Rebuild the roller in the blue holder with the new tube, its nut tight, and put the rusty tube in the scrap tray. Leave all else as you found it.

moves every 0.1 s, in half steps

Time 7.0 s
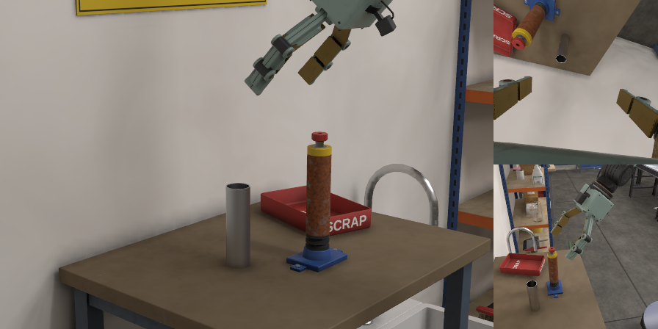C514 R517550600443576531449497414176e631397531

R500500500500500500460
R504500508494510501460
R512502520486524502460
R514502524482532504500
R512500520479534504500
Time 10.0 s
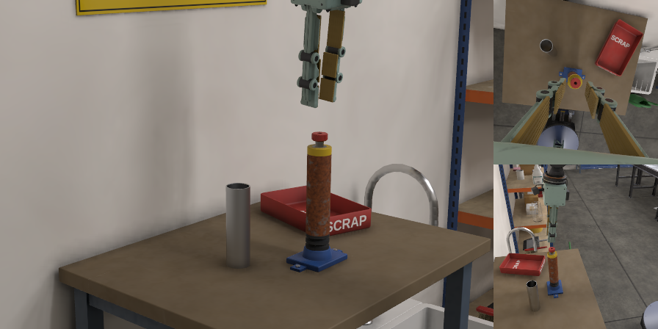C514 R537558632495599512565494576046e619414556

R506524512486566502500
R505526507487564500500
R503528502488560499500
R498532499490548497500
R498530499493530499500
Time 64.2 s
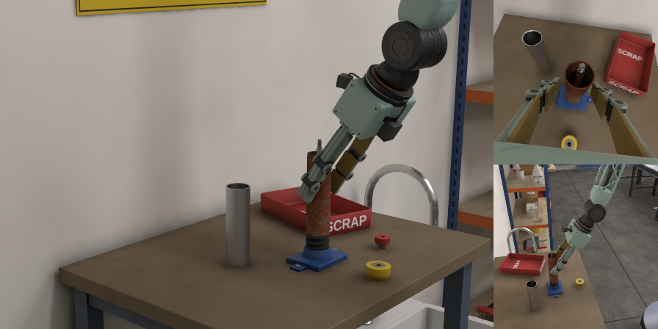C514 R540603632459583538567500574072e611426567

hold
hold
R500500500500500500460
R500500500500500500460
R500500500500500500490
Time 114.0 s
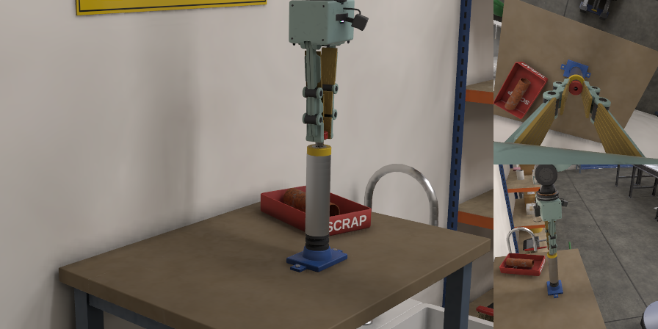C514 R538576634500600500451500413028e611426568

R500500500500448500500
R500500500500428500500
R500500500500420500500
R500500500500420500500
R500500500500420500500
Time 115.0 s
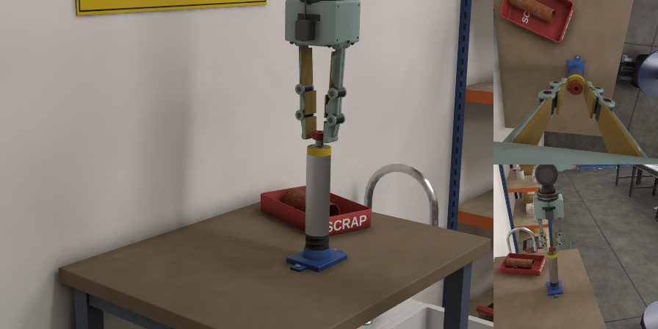C514 R538576634500600500578500438039e611426567

R500500500500420500500
R500500500500420500500
R500500500500420500500
R500500500500420500500
R500500500500420500500
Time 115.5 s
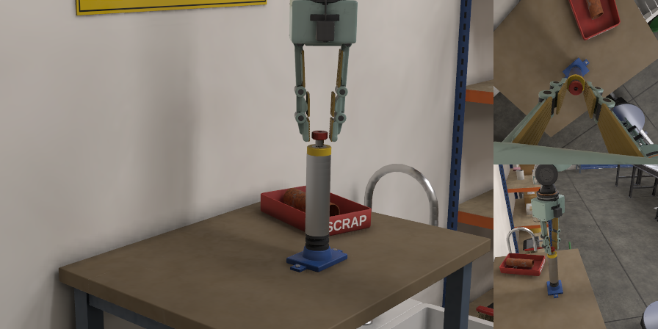C514 R538576634500600500600500509039e611426568

R500500500500420500500
R500500500500420500500
R500500500500420500500
R500500500501420498500
R500500500501420498500
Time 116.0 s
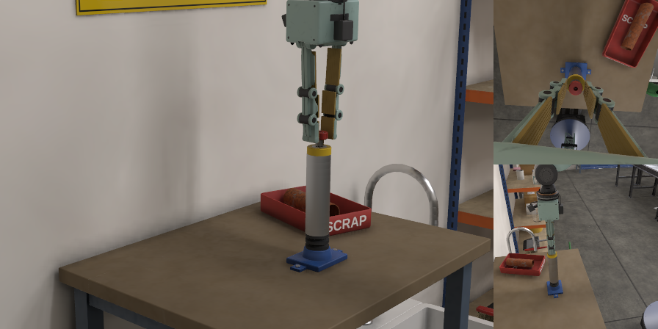C514 R538576634500600500566500575039e611426568

R498500499500420500500
R500500500500420500500
R500500500500420500500
R500500500500420500500
R500500500500420500500
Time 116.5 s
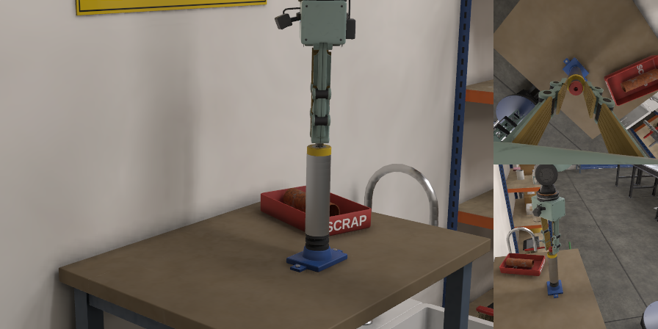C514 R538576634500600500495500600039e611426567

R500500500500420500500
R500500500500420500500
R500500500500420500500
R500500500500420500500
R500500500500420500500
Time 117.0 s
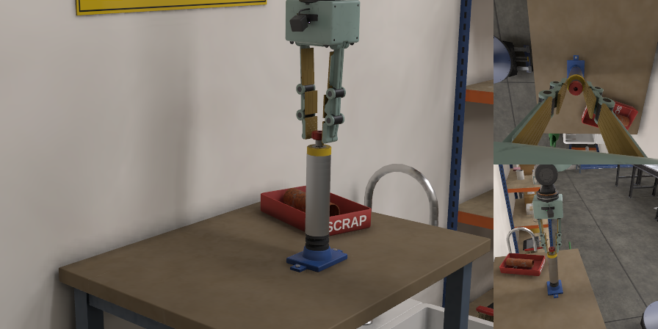C514 R538576634500600500427500569039e611426568

R500500500500420500500
R500500500500420500500
R500500500500420500500
R500500500500420500500
R500500500500420500500
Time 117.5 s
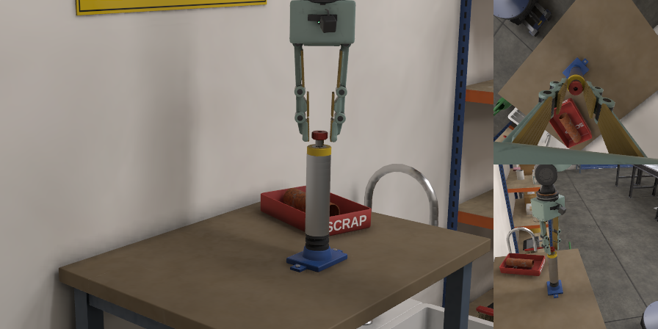C514 R538576634500600500400500500039e611426568

R500500500500420500500
R500500500500420500500
R500500500500430500500
R500500500500460500500
hold
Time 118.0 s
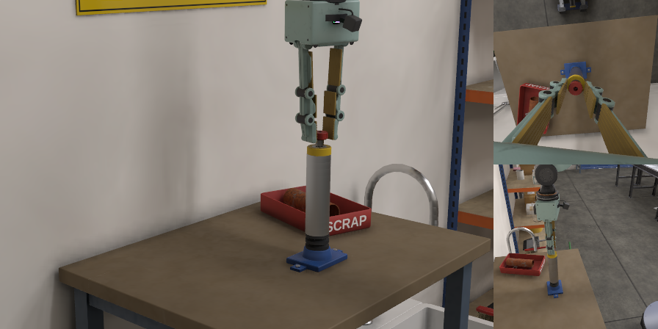C514 R538576634500600500420500440039e611426568

hold
R500500500500514500461
R500500500500530500500
R500500500500552500500
R500500500500572500500
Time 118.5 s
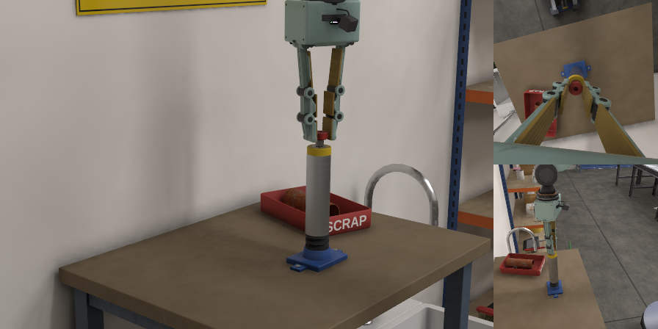C514 R538576634500600500409500459029e611426568

R500500500500580500500
R500500500500580500500
R500500500500580500500
R500500500500580500500
R500500500500582500500
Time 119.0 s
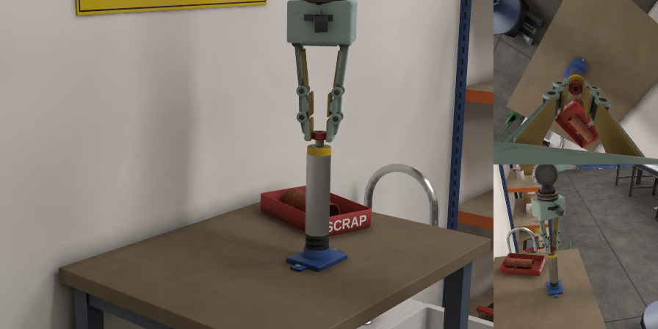C514 R538576634500600500406500533028e611426568

R500500500500582500500
R500500500500580500500
R500500500500580500500
R500500500500580500500
R500500500500580500500
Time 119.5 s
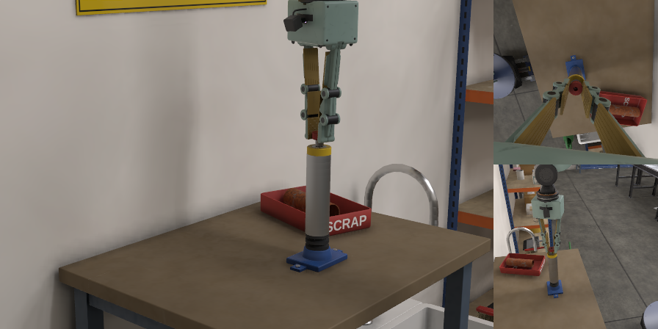C514 R538576634500600500455500589028e611426568

R500500500500580500500
R500500500500580500500
R500500500500580500500
R500500500500580500500
R500500500500580500500
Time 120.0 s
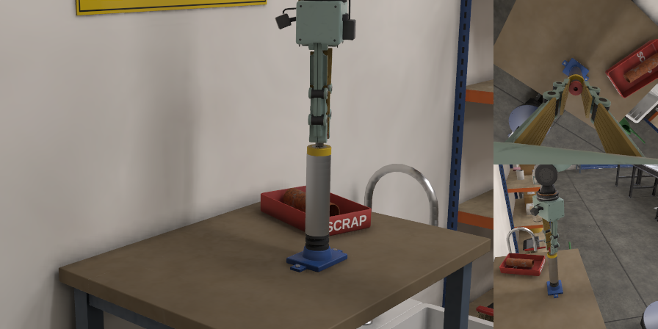C514 R538576634500600500529500596028e611426568

R500500500500582500500
R500500500500580500500
R500500500500580500500
R500500500500580500500
R500500500500580500500
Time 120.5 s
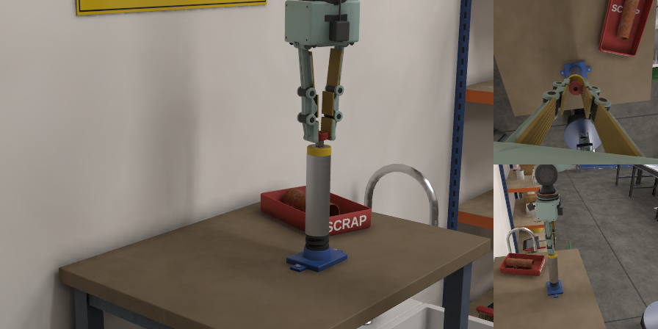C514 R538576634500600500587500549028e611426568

R500500500500580500500
R500500500500580500500
R500500500500580500500
R500500500500580500500
R500500500500582500500
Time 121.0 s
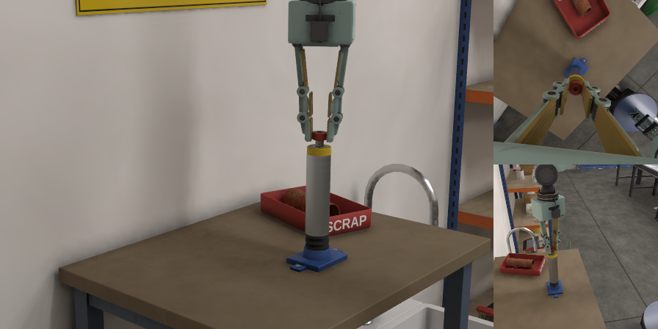C514 R538576634500600500598500482028e611426568

R498500499500580500500
R498500499500580500500
R500500500500580500500
R500500500500580500500
R500500500500580500500
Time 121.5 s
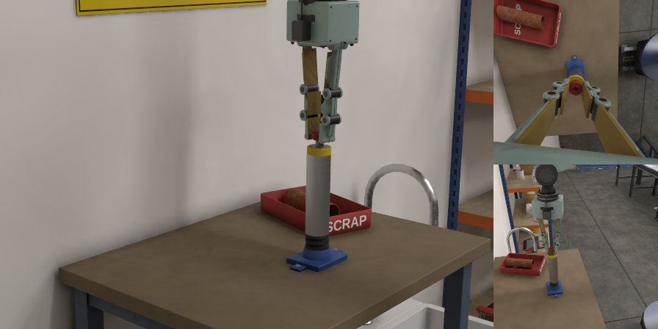C514 R538576634500600500552500415028e611426568

R498500499500580500500
R498500499500580500500
R500500500500580500500
R500500500500582500500
R500500500500582500500
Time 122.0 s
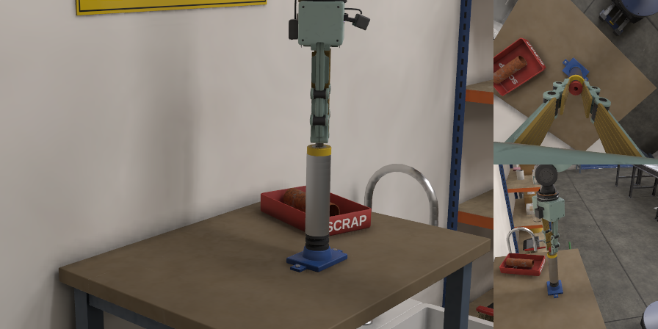C514 R538576634500600500478500402028e611426568

R498500499500570500500
R500500500500538500500
R500500500500512500500
hold
hold
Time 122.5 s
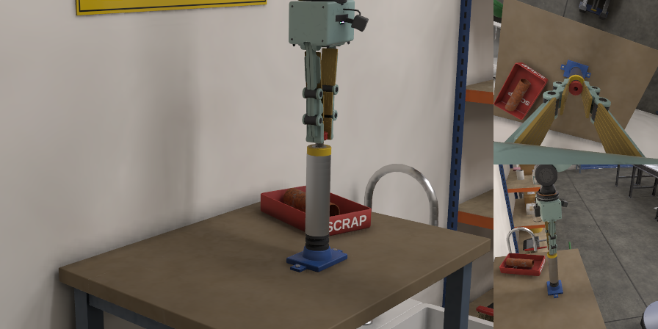C514 R538576634500600500448500415028e611426568

R500500500500486500511
R500500500500470500500
R500500500500448500500
R500500500500428500500
R500500500500420500500
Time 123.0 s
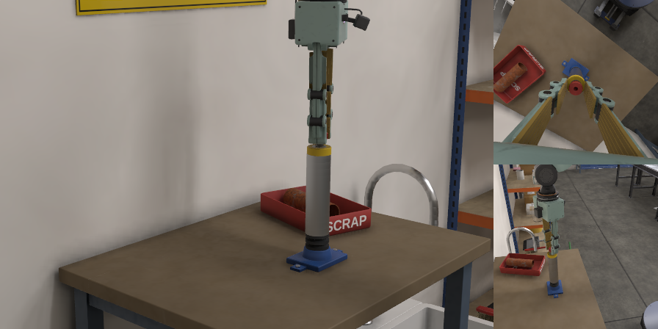C514 R538576634500600500482500402039e611426568

R500500500500420500500
R500500500500420500500
R500500500500420500500
R500500500500420500500
R500500500500420500500
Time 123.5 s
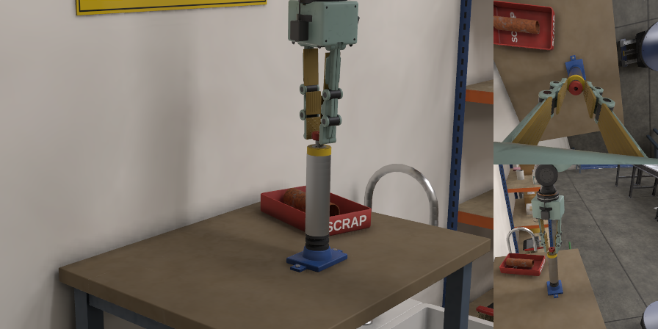C514 R538576634500600500555500417039e611426568

R500500500500420500500
R500500500500420500500
R500500500500418500500
R500500500500418500500
R500500500500420500500
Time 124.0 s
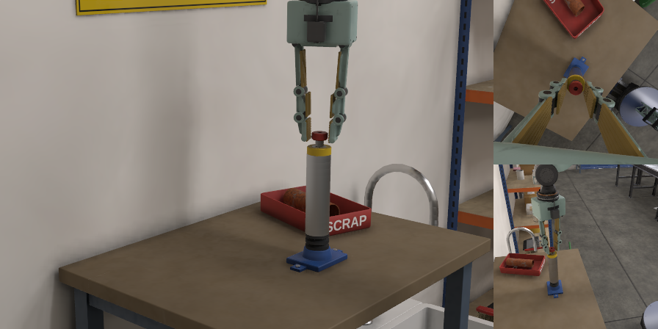C514 R538576634500600500598500479039e611426568

R500500500500422500500
R500500500500420500500
R500500500500420500500
R500500500500420500500
R500500500501420498500
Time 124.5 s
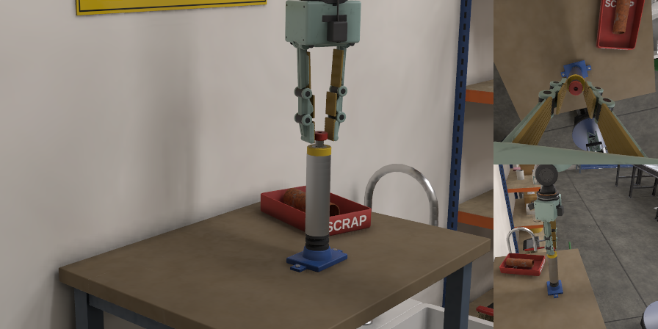C514 R538576634499600500585501552039e611426568

R500500500501420498500
R498500499500418500500
R500500500500420500500
R500500500500420500500
R500500500500420500500
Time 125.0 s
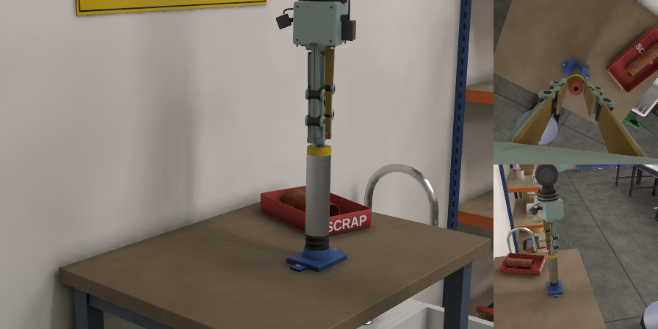C514 R538576634500600500533500594039e611426568

R500500500500420500500
R500500500500420500500
R500500500500420500500
R500500500500420500500
R500500500500420500500
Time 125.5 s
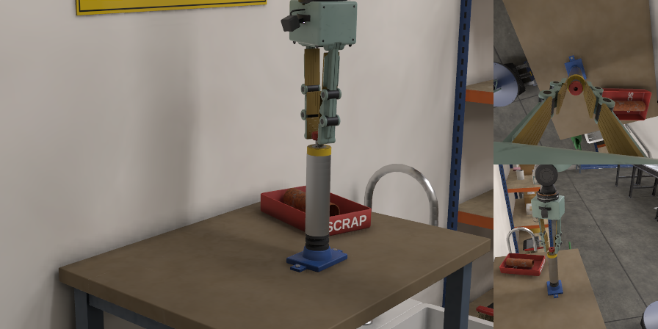C514 R538576634500600500452500587039e611426568

R500500500500420500500
R500500500500420500500
R500500500500420500500
R500498500500420500500
R500500500500420500500
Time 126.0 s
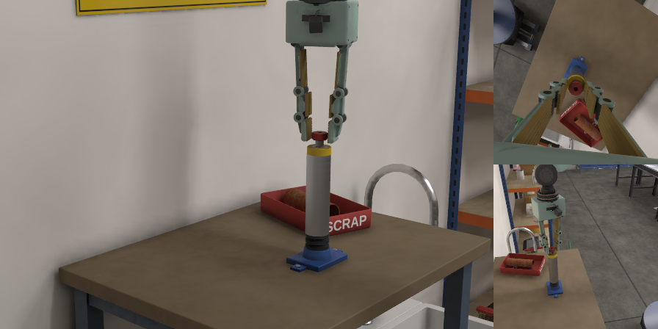C514 R538576634500600500405500530039e611426568

R500500500500420500500
R500500500500420500500
R500500500500420500500
R500500500500420500500
R500500500500430500500
